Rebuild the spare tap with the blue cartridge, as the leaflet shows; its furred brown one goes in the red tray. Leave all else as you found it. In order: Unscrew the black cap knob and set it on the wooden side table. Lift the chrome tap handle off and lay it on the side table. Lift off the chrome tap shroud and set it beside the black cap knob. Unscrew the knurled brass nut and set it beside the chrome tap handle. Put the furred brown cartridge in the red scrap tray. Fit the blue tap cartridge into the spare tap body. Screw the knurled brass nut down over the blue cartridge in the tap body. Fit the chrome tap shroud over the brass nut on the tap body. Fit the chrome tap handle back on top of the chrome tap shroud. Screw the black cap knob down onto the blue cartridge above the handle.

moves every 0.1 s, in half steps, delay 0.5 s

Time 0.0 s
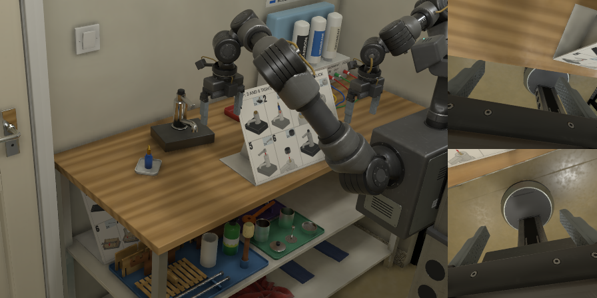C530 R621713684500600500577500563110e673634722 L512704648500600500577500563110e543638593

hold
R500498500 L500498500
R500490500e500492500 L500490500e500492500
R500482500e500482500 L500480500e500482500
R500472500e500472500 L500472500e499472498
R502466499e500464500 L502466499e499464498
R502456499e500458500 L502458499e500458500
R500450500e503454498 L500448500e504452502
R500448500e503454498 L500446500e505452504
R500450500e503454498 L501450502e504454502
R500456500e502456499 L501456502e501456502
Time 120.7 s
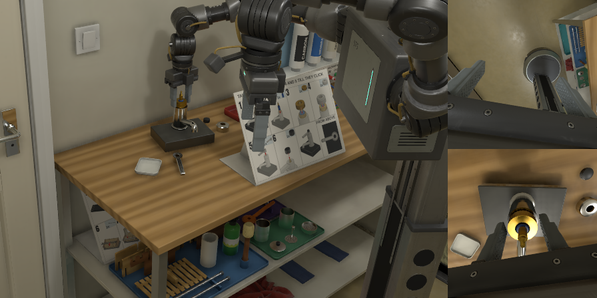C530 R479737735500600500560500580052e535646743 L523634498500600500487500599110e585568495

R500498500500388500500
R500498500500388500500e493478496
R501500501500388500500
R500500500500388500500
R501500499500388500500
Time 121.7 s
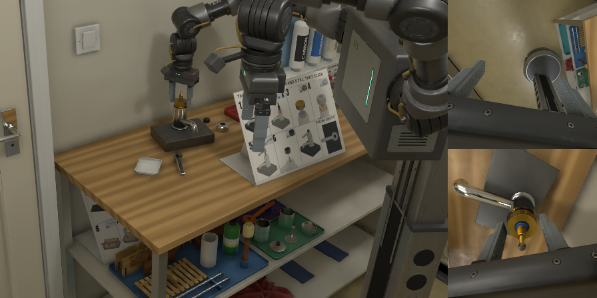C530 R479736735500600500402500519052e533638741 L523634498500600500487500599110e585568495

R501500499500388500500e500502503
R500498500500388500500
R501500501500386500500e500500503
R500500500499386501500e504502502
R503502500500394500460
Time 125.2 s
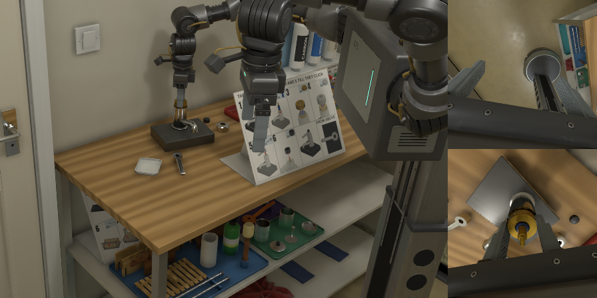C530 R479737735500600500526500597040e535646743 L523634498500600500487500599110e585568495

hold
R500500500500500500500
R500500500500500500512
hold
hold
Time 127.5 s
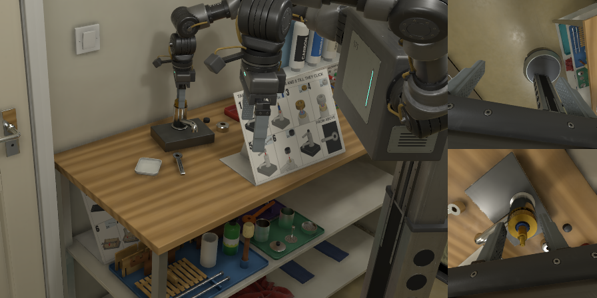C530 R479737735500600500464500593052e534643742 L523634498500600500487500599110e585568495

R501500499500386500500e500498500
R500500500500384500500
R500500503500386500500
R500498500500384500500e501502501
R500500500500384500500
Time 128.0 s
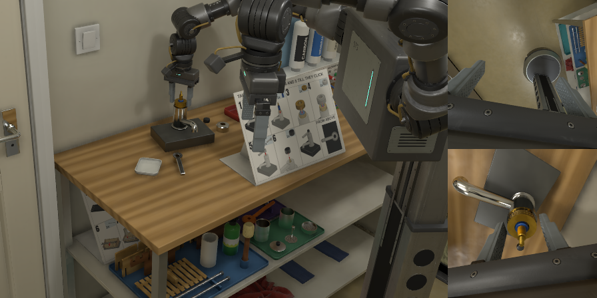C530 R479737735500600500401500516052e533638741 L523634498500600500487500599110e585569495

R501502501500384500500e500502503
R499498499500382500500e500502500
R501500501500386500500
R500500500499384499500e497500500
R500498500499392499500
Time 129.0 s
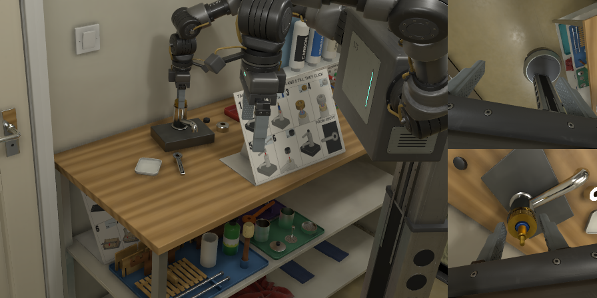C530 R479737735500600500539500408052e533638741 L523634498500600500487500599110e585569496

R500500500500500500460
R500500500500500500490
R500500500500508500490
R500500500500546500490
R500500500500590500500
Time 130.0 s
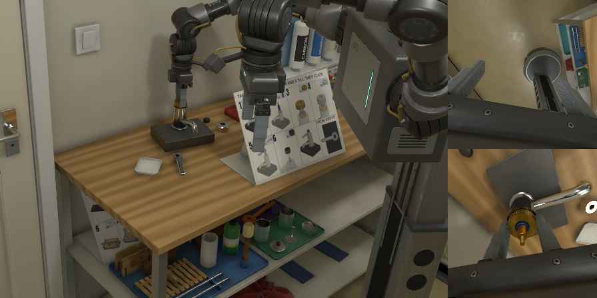C530 R479737735500600500513500401040e533639741 L523634498500600500487500599110e585569496

R500500500500616500500
R500500500500616500500
R500500500500616500500e500506500
R500500500501616499500
R500500500501616499500e496500496
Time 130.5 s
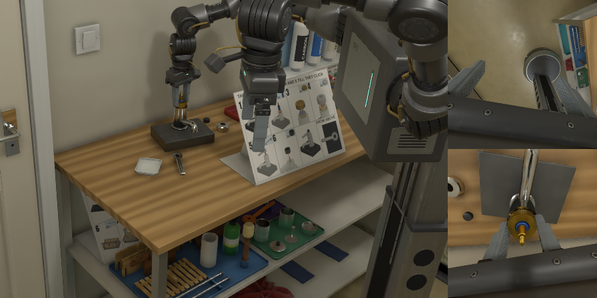C530 R479737735500600500422500438040e534644743 L523634498500600500487500599110e585569496

R500500500500618500500e497494500
R499500499500616500500
R499500499500616500500e496500498
R500500500500616500500
R500500500500618500500e497496500
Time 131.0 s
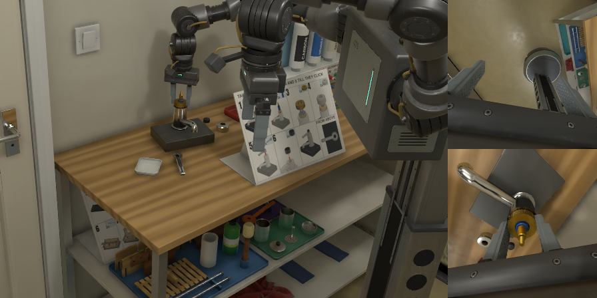C530 R479737735500600500407500537040e535646743 L523634498500600500487500599110e585568495

R500500500500618500500
R500500500500616500500e497498500
R500500500500616500500
R500500500500616500500
R500500500500608500500
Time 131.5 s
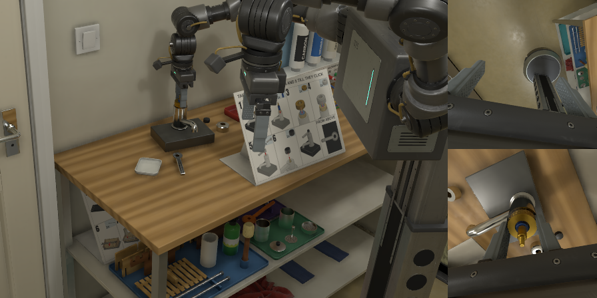C530 R479737735500600500485500599040e535646743 L523634498500600500487500599110e585568495

R500500500500570500500e497504500
hold
hold
R500500500500500500500
hold
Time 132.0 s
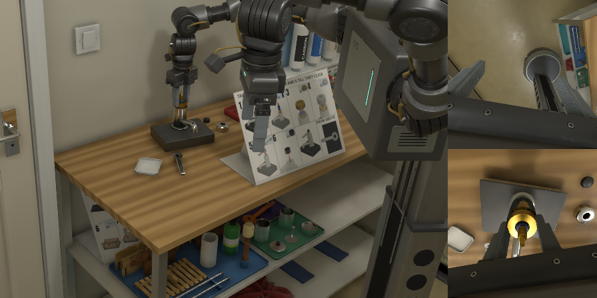C530 R479737735500600500576500565040e535648743 L523634498500600500487500599110e585568495

R500500500500500500512
hold
hold
R500500500
R500500500500492500500
R500500500500454500500
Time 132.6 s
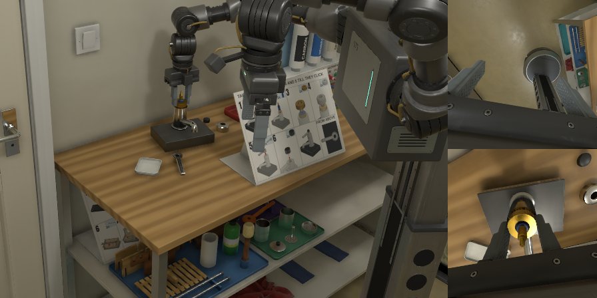C530 R479737735500600500584500555041e535648743 L523634498500600500487500599110e585568495

R500500500500412500500
R500500500500388500500
R500498500500384500500e494480497
R500498500500382500500
R501498499500384500500
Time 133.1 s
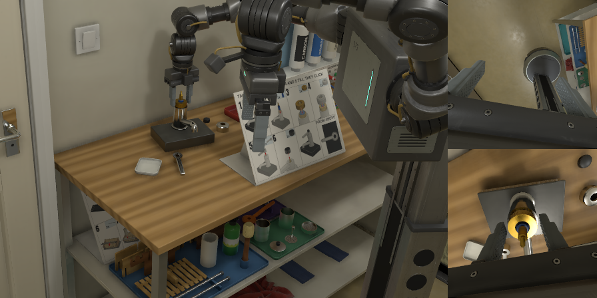C530 R479737735500600500576500564052e535648743 L523634498500600500487500599110e585569495

R501500499500384500500
R500500500500382500500
R500500500500382500500e493482496
R500500500500384500500
R500498500500386500500
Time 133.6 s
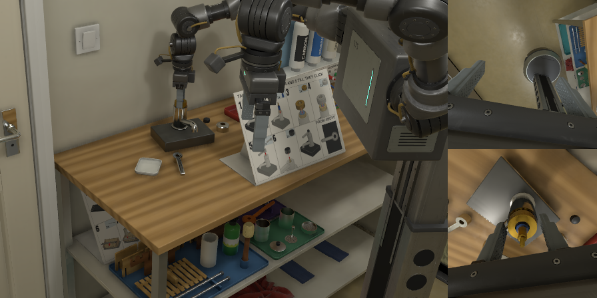C530 R479737735500600500485500599052e534644743 L523634498500600500487500599110e585568495

R500500500500384500500
R500500500500384500500
R500500500500384500500e499498499
R500500500500382500500
R501500501500382500500e501502501
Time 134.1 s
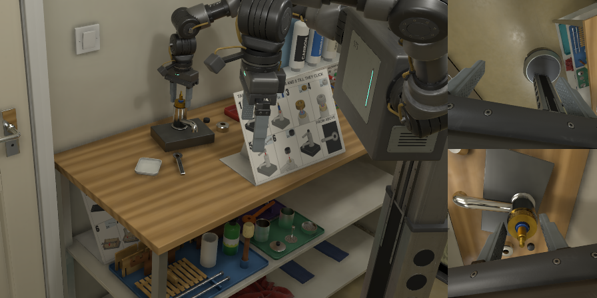C530 R479737735500600500407500536052e533640741 L523634498500600500487500599110e585568495

R500498500499384501500
R501500501500386500500e500502503
R500498500500386500500
R500500500500386500500e500502500
R500500500499384501500
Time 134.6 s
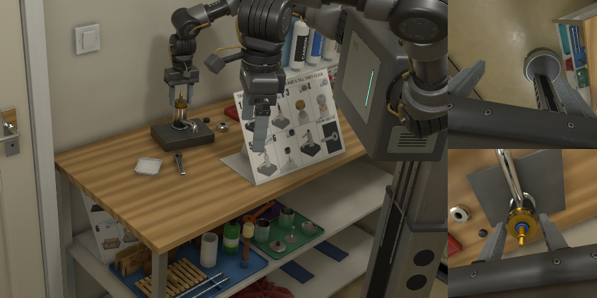C530 R478737735500600500422500437052e533638741 L523634498500600500487500599110e585568495

R501500501500384500500e501500501
R500498500500384500500e501506501
R500500500500384500500
R501500501500382500500e500500503
R500500497500390500500
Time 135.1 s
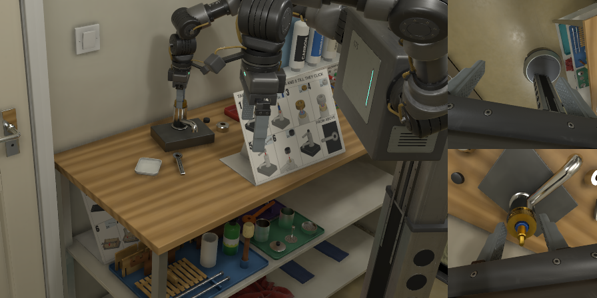C530 R479737735500600500514500401052e533638741 L523634498500600500487500599110e585568495

R500500500500432500500
R500498500500474500500
hold
R500500500499500499460
R500500500499500499460
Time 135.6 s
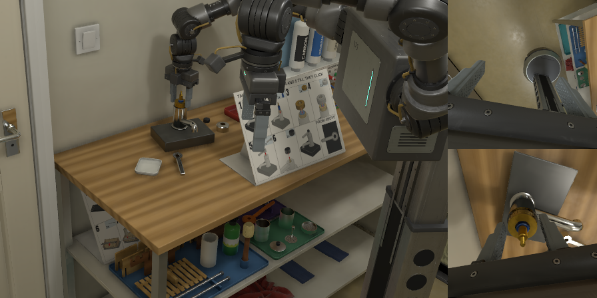C530 R479737735500600500592500462052e533638741 L523634498500600500487500599110e585568495

R500500500500500500460
R501500499500500500460
R500500500501502501490
R500500500501502501490
R500500500500500500490
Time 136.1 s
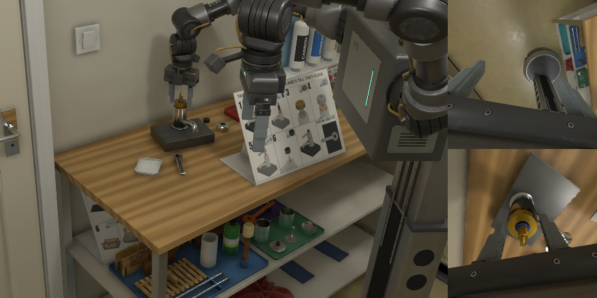C530 R479737735500600500596500473042e532638741 L523634498500600500487500599110e585568495

hold
hold
hold
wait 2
R500500500500544500500
R500500500501588501500
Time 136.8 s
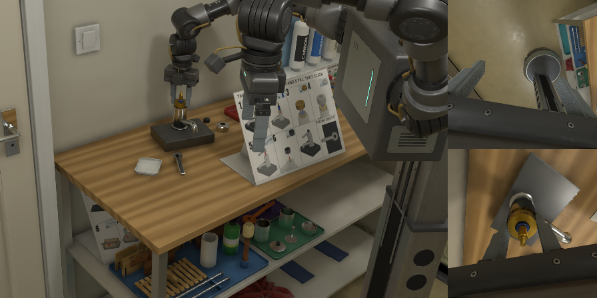C530 R479737735500600500596500473040e532638741 L523634498500600500487500599110e585568495

R500500500501608501500
R500500500501610501500
R500500500501610501500
R500500500501608501500
R500500500501608501500
R500500500501610501500
R500500500503610500500
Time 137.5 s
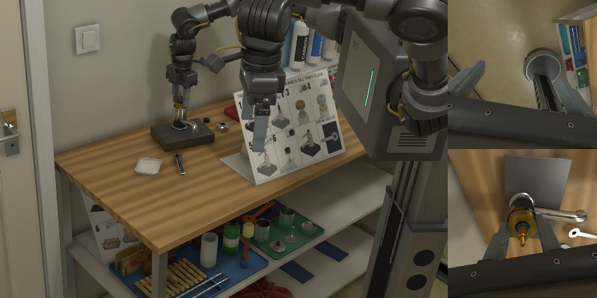C530 R479737735500600500548499412040e533641742 L523634498500600500487500599110e585568495

R500500500501610499500
R500500500501610499500e497506497
R500500500501610499500e497496497
R500500500501608499500
R500500500501610499500e497496497
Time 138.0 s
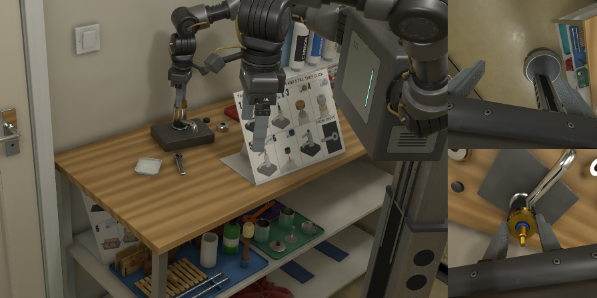C530 R479737735500600499462499407040e535646743 L523634498500600500487500599110e585568495

R500500500501610499500
R500500500501610499500e497502497
R500500500501610499500e497504497
R500500500500608497500e494500494
R500500500500610497500e496498493
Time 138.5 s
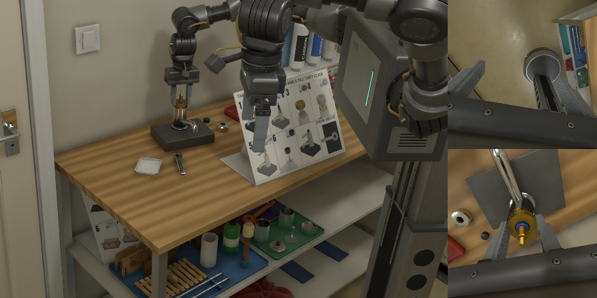C530 R479737735499600499402499480040e535646743 L523634498500600500487500599110e585568495

R500500500499610499500
R500500500499612499500e494498497
R500500500499608499500
R500500500499600499500e497496497
R500500500499588499500
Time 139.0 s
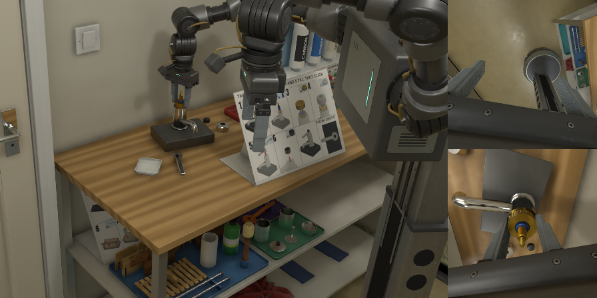C530 R479737735499600500429499570040e535646743 L523634498500600500487500599110e585568495

R500500500500574500500
R500500500500564500500
R500500500500540500500
R501500499500520500490
R501500499500508500490
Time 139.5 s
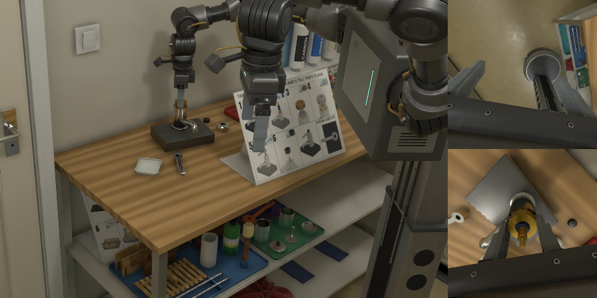C530 R479737735500600500510500599040e535647743 L523634498500600500487500599110e585568495

R501500499500506500490
hold
hold
hold
R500500500500504500519
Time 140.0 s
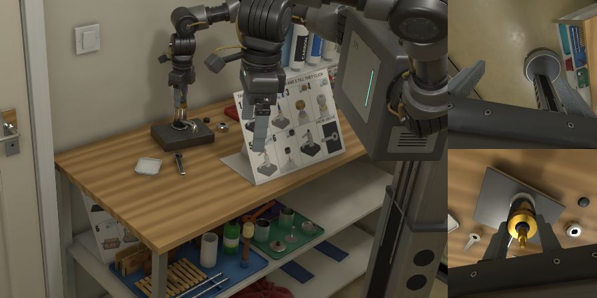C530 R479737735500600500537500593041e535648743 L523634498500600500487500599110e585568495

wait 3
R500500500
hold
R500486500e501480501
R500464500e501462504
R501440499e504448507
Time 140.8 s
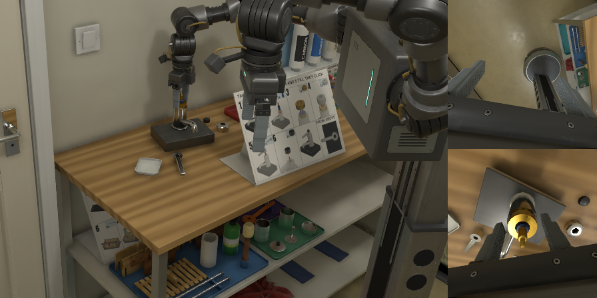C530 R479737735500600500539500592060e535648743 L523634498500600500487500599110e585568495

R501426499e506438503
R504426499500496500508e506438503
R513440496500492500500e512452510
R531468495500486500500e526466522
R557496496500478500500e543488539
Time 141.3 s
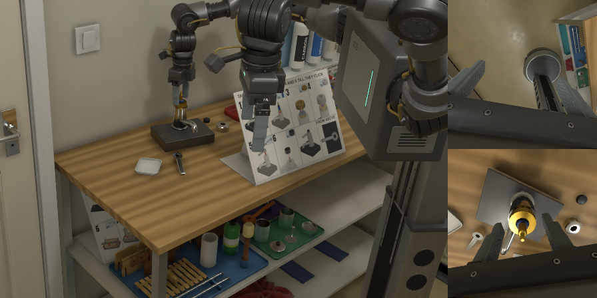C530 R479731735500600500539500592060e535642744 L523634498500600500487500599110e585569495

R581524503500470497500e558512552
R590540513499464499500e567518555
R591554526499460499500
R587558536500460500500
R580566546500460500500
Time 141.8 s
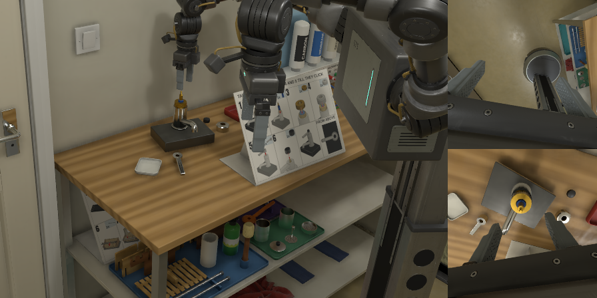C530 R485719734500600500530500595068e541631749 L523635498500600500487500599110e585568495

R568568554500460500500
R557576556499460499500
R541584555500460500500
R526584542500464500500
R514576526500470500500
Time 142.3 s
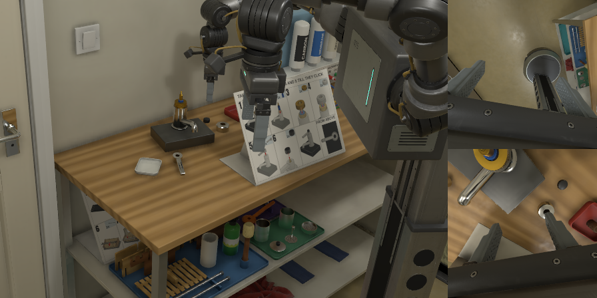C530 R509734743500600500492500600068e558637761 L523634498500600500487500599110e585568495

R504554513500480500500e494526494
R500524503500490503500e496516498
R500504500e501502501
Re501500501
hold
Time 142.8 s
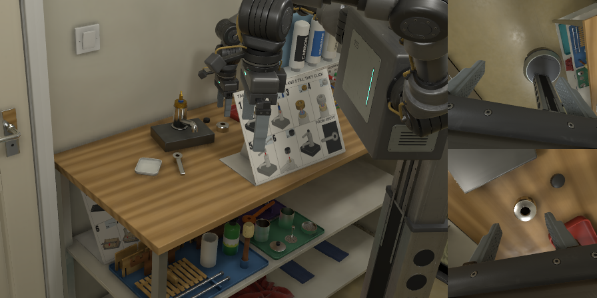C530 R517753753501600500463500593068e563644763 L523634498500600500487500599110e585568495

hold
hold
hold
R500514500
R501526499
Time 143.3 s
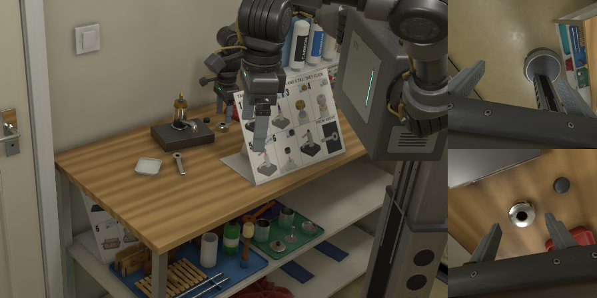C530 R517757754500600500459500591068e563646763 L523634498500600500487500599110e585568495

R501532499
R500530500
R500526500
R500520500
R500516500500500500500
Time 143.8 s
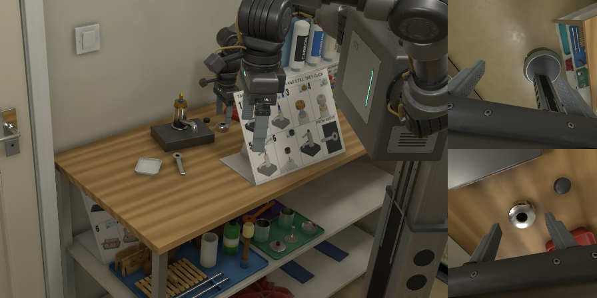C530 R517759754500600500459500591068e562648762 L523634498500600500487500599110e585568495

R500512500
R500508500
R500506500
hold
R500500500
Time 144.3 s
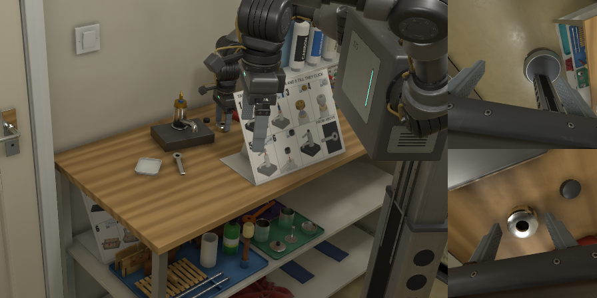C530 R517766754500600500459500591068e559651761 L523634498500600500487500599110e585568495

R500498500500500500460
R500500500500500500460
R500500500500500500460
R500500500500500500460
R500500500500500500490
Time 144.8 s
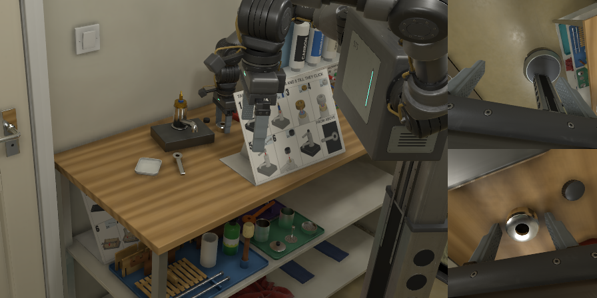C530 R517767754500600500459500591068e558651760 L523634498500600500487500599110e585568495

R500500500500500500490
R500500500500500500490
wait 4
R500476500
R500448500500498500500
R499420499500492500500
R497404497501484499500
R493396496501478499500
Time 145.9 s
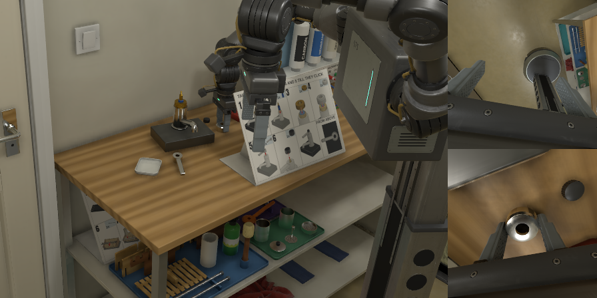C530 R517767754500600500459500591048e558651760 L523634498500600500487500599110e585568495

R486392494499476499500
R475394488499476499500
R462400481500476497500e483464491
R443414472501476499500
R424428464501476499500
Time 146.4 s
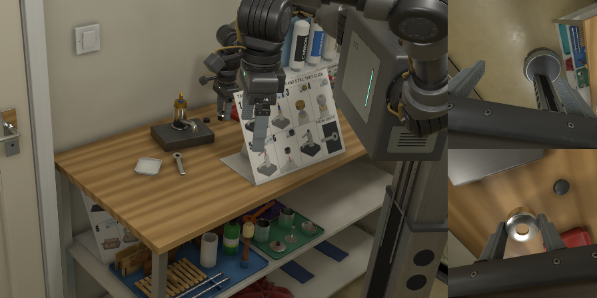C530 R517750754500600500452499588048e566644765 L523634498500600500487500599110e585568495

R413448456500476500500
R405464453500476500500e409468443
R403480454500476500500e405470433
R409490457500478500500e415476432
R430506464501482501500
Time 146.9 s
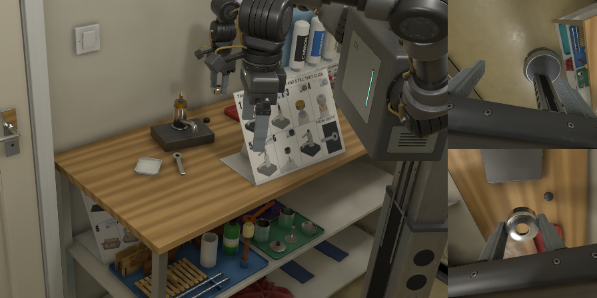C530 R507725749500600500434500575048e560635762 L523634498500600500487500599110e585568495

R448512475501486501500
R475512488
R493506498
hold
hold
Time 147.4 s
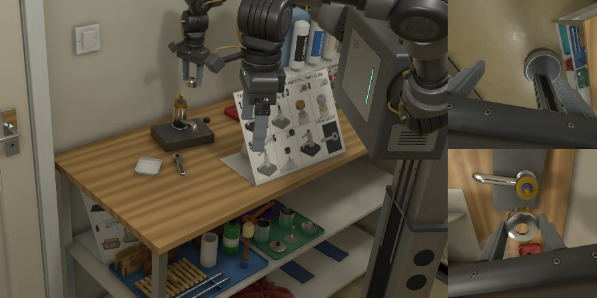C530 R484718738501600500420501560048e539630746 L523635498500600500487500599110e585569495

hold
R499500499500498500500
R500502500
R500504500
R501510501
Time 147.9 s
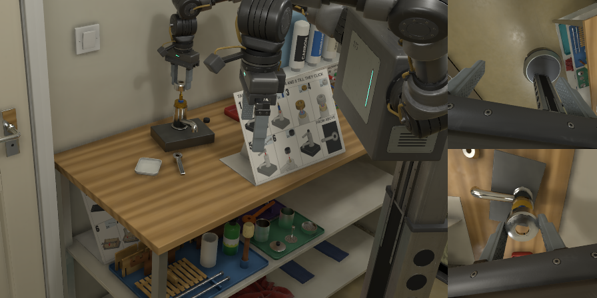C530 R479720735500600500418500557048e535631743 L523634498500600500487500599110e585568495

R500516500
R501524499
R501534499
R500540500
R500540500
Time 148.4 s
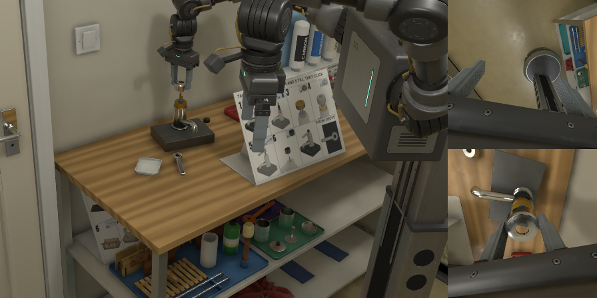C530 R478721735500600500417500556048e535631743 L523634498500600500487500599110e585568495

R500534500
R500528500
R500522500
R501518499
R501514499
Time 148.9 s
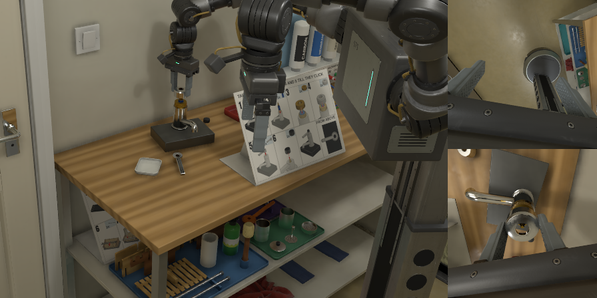C530 R478729735500600500417500556048e534636742 L523634498500600500487500599110e585568495

R500512500
R500510500
R500510500
R500516500
R500522500
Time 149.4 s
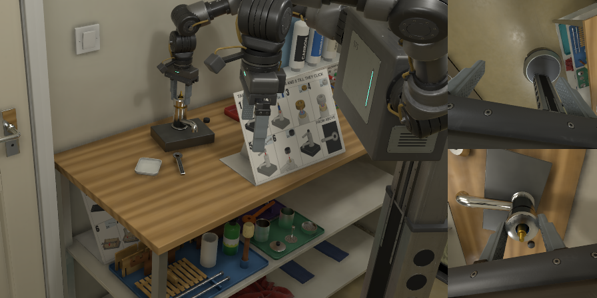C530 R479735735500600500417500556048e533639742 L523634498500600500487500599110e585568495

R500524500
hold
hold
hold
R500508500
